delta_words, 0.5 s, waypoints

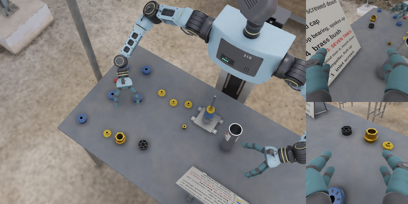R -180 1391 705, 13 50 -86, -99 0 -15, 97, tips 19 -57 131, 19 57 131, -19 57 131, -19 -57 131. L 368 1255 351, -87 50 2, 2 0 100, 112, tips 19 66 131, 19 -66 131, -19 -66 131, -19 66 131. Base. Camera 1477, -3 89 45, 100 3 0

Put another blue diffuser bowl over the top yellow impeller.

R left 88 down 7 away 80 cw 23 open 1t500500501i500500500m500500500r500499499 L right 0r500500500 B500500500
